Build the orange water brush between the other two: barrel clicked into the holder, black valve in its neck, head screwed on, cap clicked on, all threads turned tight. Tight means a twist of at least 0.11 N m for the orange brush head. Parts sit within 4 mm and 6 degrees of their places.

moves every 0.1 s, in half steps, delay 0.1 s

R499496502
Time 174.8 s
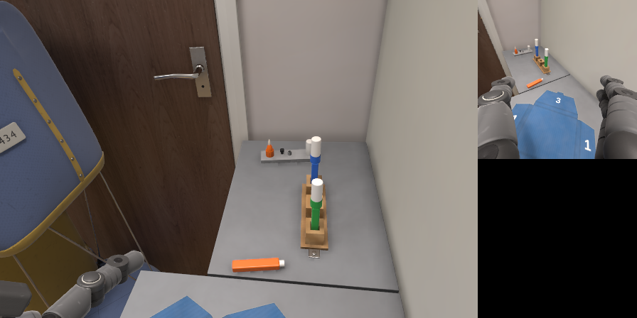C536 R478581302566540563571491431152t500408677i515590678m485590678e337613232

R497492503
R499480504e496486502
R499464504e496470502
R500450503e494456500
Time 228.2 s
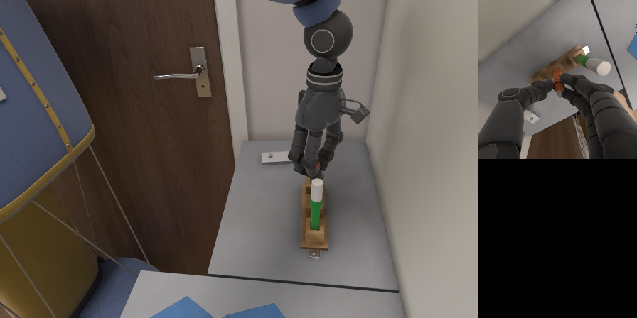C536 R532614393497600497430496429009t500483676i515513677m485515678e463489319

R497508503
R497506503
R500506503499500502500
R500508503
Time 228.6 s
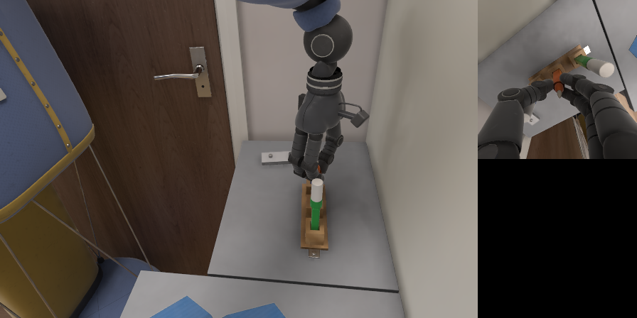C536 R532615393497600497430495429009t500483676i515513677m485515678e464490320

R499506504
R497504503
hold
R499498502
hold
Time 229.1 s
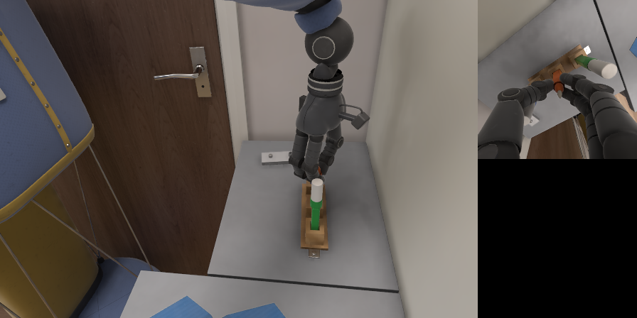C536 R532616393496600497430495429009t500483676i515513677m485515678e464491320

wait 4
R497500503500510500500
R499500502500524500500
R497500500500544500500
R497500500500562497500e502510494
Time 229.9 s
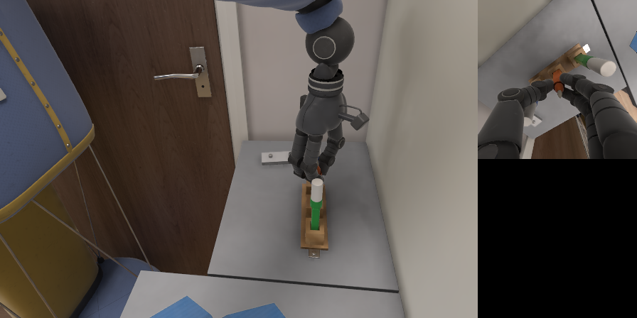C536 R532616393496600497422495438009t500483676i515513677m485515678e464493319

R498500499500576497500e500502494
R497500500500586500500
R497502500502590501500
R498502499500592500500e504540474
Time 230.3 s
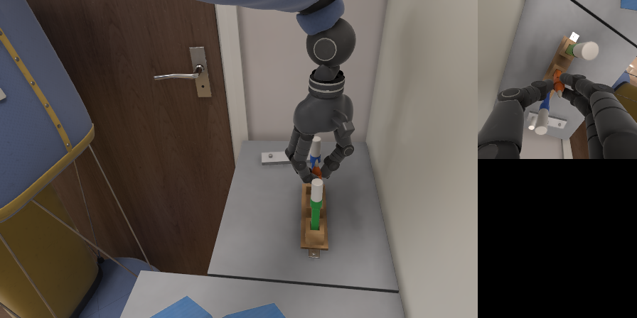C536 R532616393496600499402496481009t500483676i515513677m485515678e464493317

R498500499500594500500t500511497m500487495
R496502499500594500500
R494502500501592498500e502538473
R494502500500590500500
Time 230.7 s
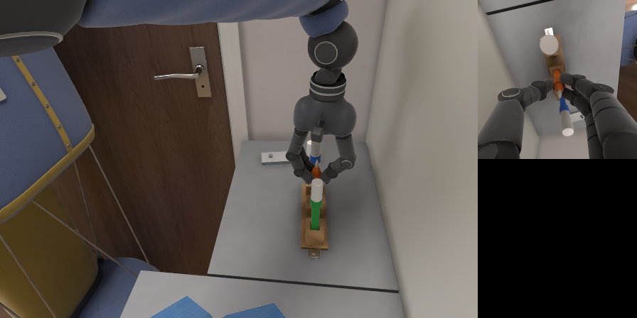C536 R532616392496600503416495554009t500483677i515513677m485515678e464502309

R496502502500576500500e498506490
R497502503500558500500e495478503
R497502503500534500500
Re499494502
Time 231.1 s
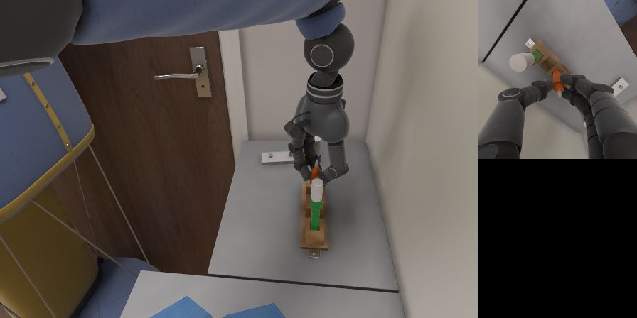C536 R531616392498600504451496587009t500483677i515513677m485515678e463500308

hold
hold
R499498502
hold
hold
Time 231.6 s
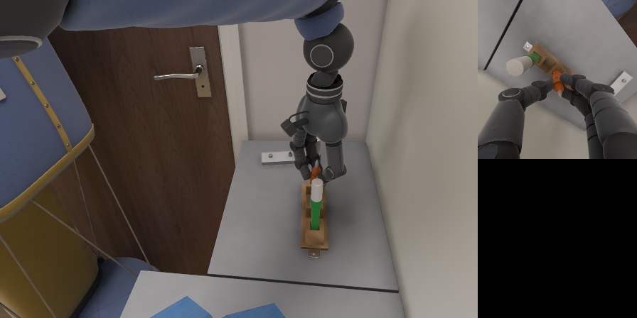C536 R531616392498600504454495588009t500483677i515513677m485515678e463500308

hold
R499498502
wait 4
Rt500506498i500496499m500494498
Rt500500499i500499500m500499500
Rt500498500i500501500m500501500
Rt500497500i500503500m500502500
Rm500503499
Rt500498500
Rt500499500i500502500
Rm500501500
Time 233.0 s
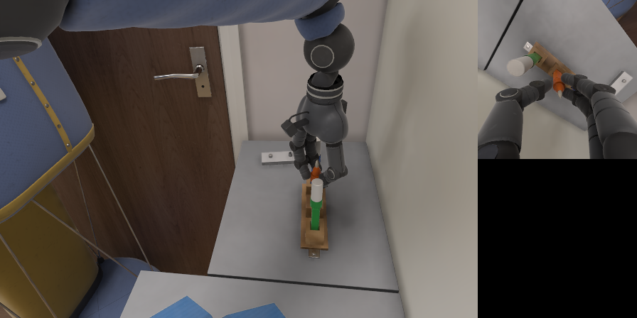C536 R531616392498600504453495588017t500479677i515516678m485519678e463499308

R498494506497494497500i500502500e503488515
R498490509493480496500i500501500m500499500e498458533
R498484509491460495500i500501500e495444540
R499482504495438496500i500501500
R499482502498420499500e495476512
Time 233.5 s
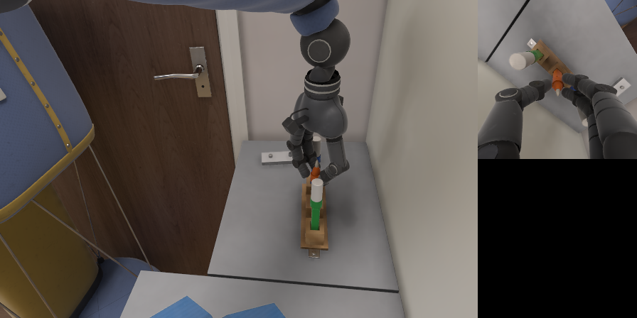C536 R531614393500600500436500577018t500478677i515518678m485519678e461490314

R500482503500406500500m500501500
R499484504499400502500i500501500
R498488506497398500500t500501500
R498492506498398499500e492466525
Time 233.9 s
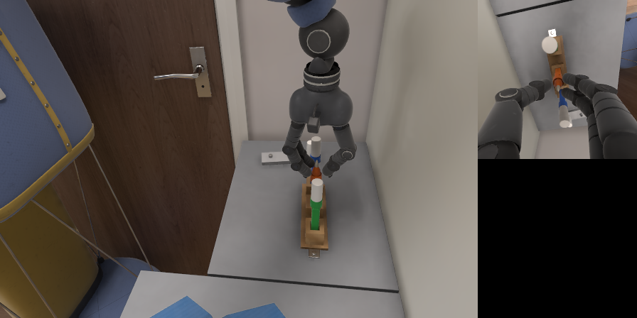C536 R531611393500600500402500519018t500478677i515519678m485519678e460483318

R499494504500398500500e491464526
R499496504500396500500
R499498504500394500500
R497498503499394502500e491466532
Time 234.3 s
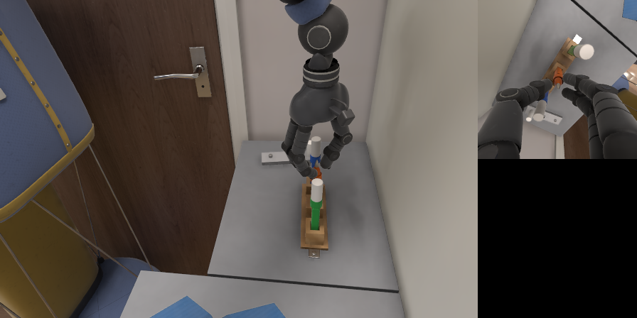C536 R531611393501600500416500446018t500479677i515519678m485520678e458475323

R497496503499392502500
R499496504500392500500
R497498503500392500500e487466536
R497496503498392499500
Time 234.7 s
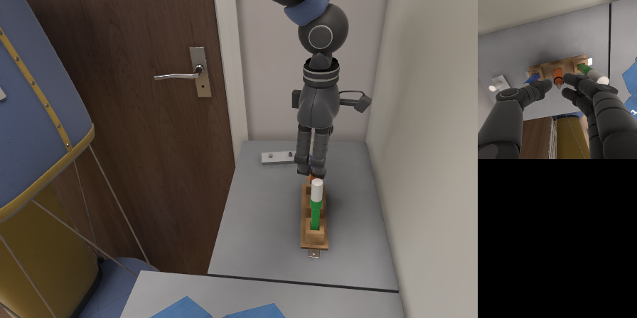C536 R531611393500600500478500402018t500479677i515519678m485520678e455466331

R497496503498392499500
R497496503500392500500
R497496500499392502500
R496498502499400502500
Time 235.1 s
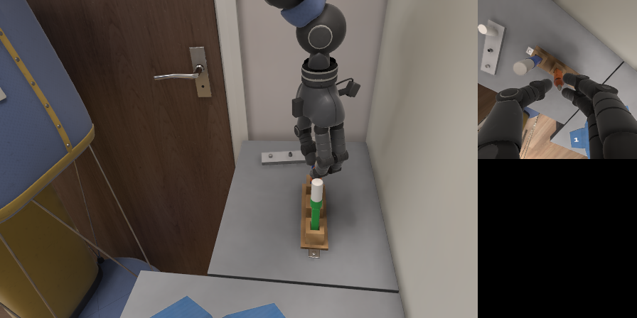C536 R531611393500600500554500416018t500479677i515519678m485520678e452459340

R499498502500420500500
R496502502500444500500e497488529
R496506502500470500500
R495510503
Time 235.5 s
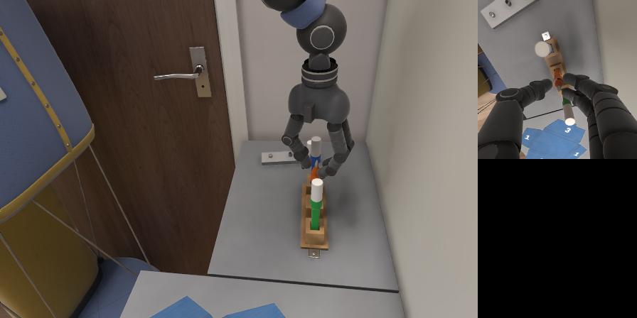C536 R530611393500600500589500455018t500479677i515519678m485520678e450455346

R497508503
hold
hold
hold
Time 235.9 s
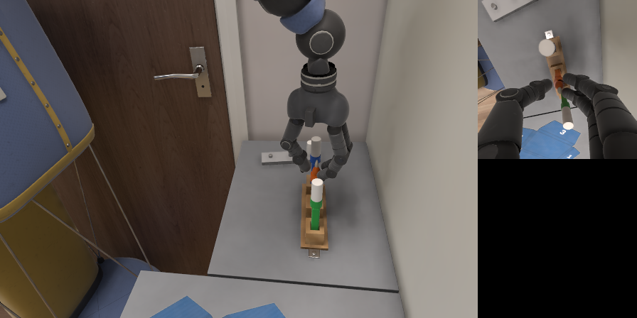C536 R530613393500600500590500456018t500479677i515519678m485520678e451456346

R497496503t500506500i500496501m500496501
hold
R497498503t500506499i500495500m500496500
Rt500506500i500494500m500494500
Rt500505500i500494500m500499500
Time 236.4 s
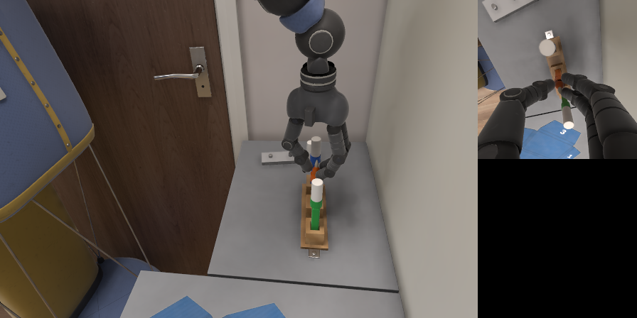C536 R530613393500600500590500456008t500485677i515515678m485517678e450456346

R497498503498502499500t500499500i500494500
R499498504498514499500t500502499i500499499m500497499
R499500504500530500500t500505498i500498499m500493498e513522479
R500500503500554500500t500509497i500496498m500491497e518534457
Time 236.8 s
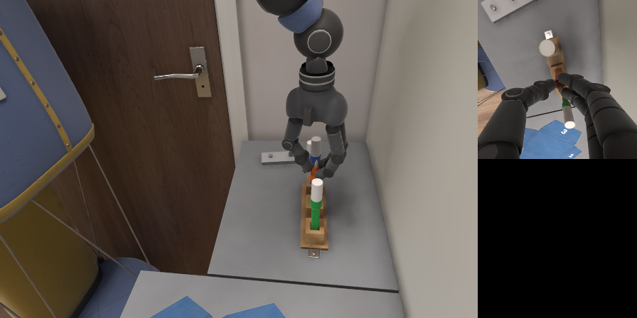C536 R530613393500600499587499450005t500486677i515510678m485517679e451457345

R500500503501576498500t500509497m500491497
R502500504501594498500i500495498m500491497
R502500504500604500500t500509496m500490496
R503500505502610501500i500497498
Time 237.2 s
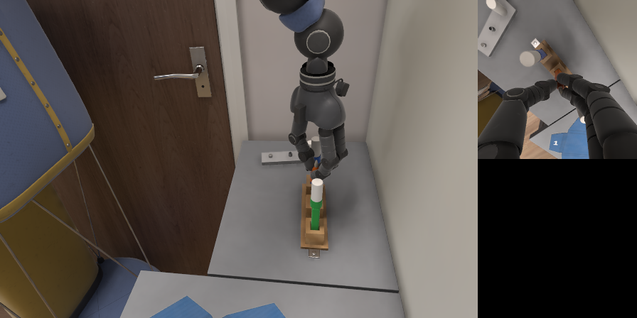C536 R530613394501600500545499411001t500489677i515508677m485516679e454464335

R505500504501610498500e520544462
R503500503501610498500i500498499m500489496
R502500501501610498500
R502500501501608498500e516546466
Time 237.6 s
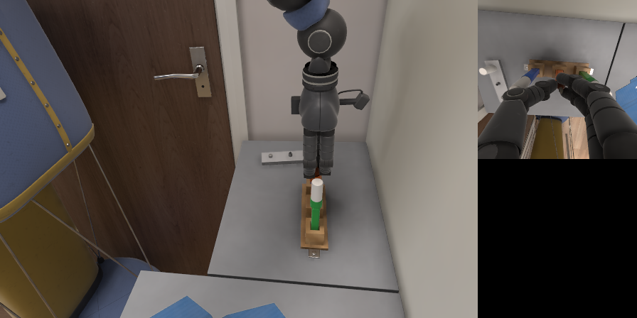C536 R531613394500600500476500403000t500489676i515507676m485517679e457470329

R502500501501606498500
R500500500500604500500
R501500498500604500500
R501500498501604498500e512542473
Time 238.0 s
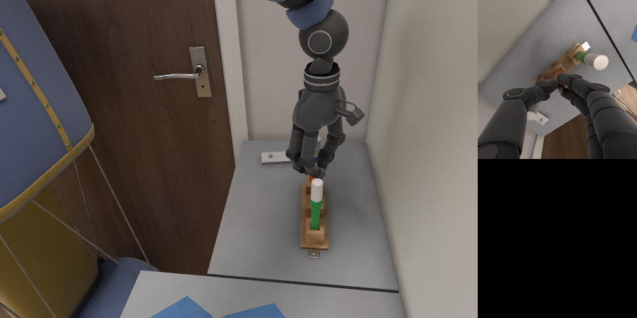C536 R532613393500600500410500456000t500489676i515507676m485517679e460482320

R498500499501604498500
R497502497501604498500
R498502499500604500500e510542479
R498502499500604500500
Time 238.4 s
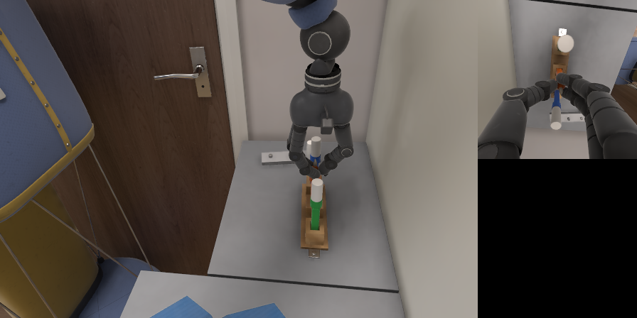C536 R532613392500600500405500530000t500489676i515507676m485517679e462489315

R497502500498602499500
R494502500498602499500e509538484
R494502500500600500500
R494502500501600498500
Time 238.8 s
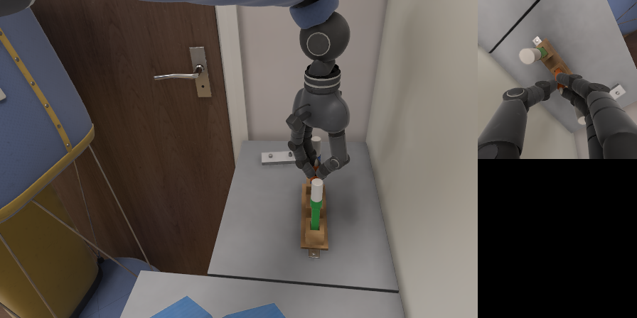C536 R531613392500600500451500587000t500489676i515507676m485516679e463497311

R494502500498600499500e506534487
R493502502498600499500
R496502505500600500500
R495502503500600500500e506532492
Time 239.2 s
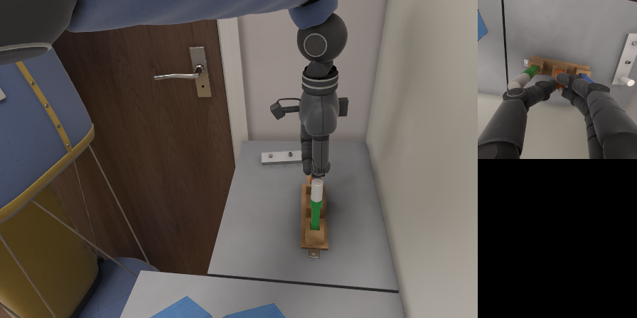C536 R531613392501600500512500599000t500489676i515507676m485517679e463501308

R495502503500598500500
R495502506500596500500e507524501
R495502506500592500500e505510504
R496502505500590500500e506510505
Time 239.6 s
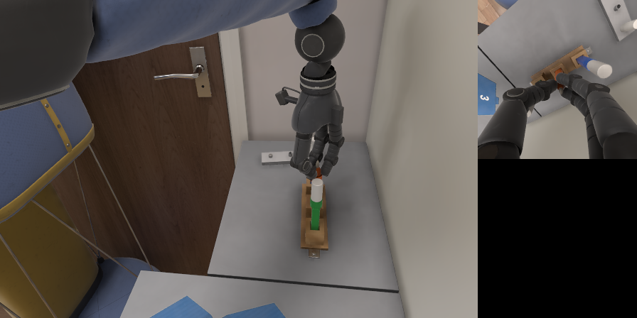C536 R530613392501600500574499567000t500489676i515507676m485517679e464507306

R498502506500588500500e505506507
R498502506500588500500e502494510
R498502506500580500500t500507497i500499500m500488496e500480513
R498502506500570500500e498472514
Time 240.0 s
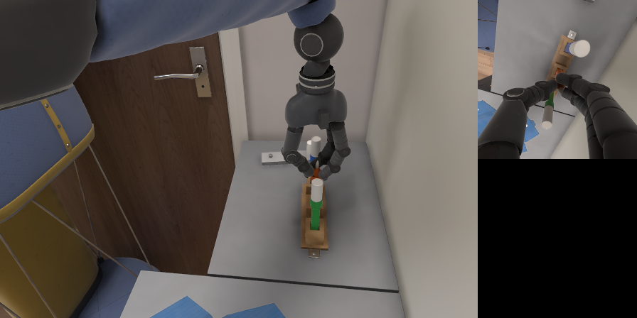C536 R530613393501600500600499500000t500489676i515507676m485517679e464505308

R499502504500548500500e498472514
R497502503500522500500
hold
R499502502
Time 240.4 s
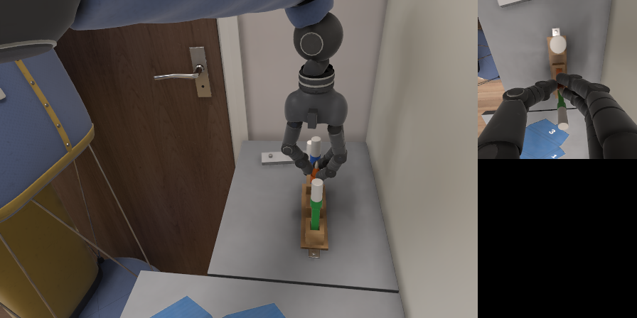C536 R530613393501600500596499472000t500489676i515507677m485517679e464501309

hold
R497498503500500500500
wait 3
Rt500504498i500501500m500492497
Rt500501500i500499500m500499500
Rt500499500i500501500m500501500
Rt500497500i500503500m500503500
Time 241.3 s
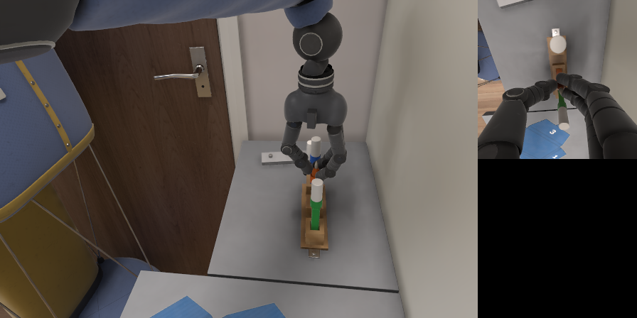C536 R530613393501600500596499472001t500488676i515507677m485517679e464500309

Rt500496500i500504500m500504500
Ri500504500
Rt500498500i500504501m500503500
Ri500504501
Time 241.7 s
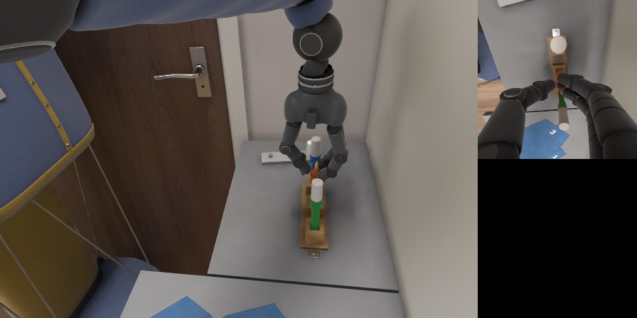C536 R529613393501600500596499472008t500484677i515510676m485521679e464501309

R502496501500494500500m500500499
R502490501499482502500m500497500e497472516
R504488501499462502500i500501500e492450525
R503486503500438500500t500499500i500502500m500497500e492454522
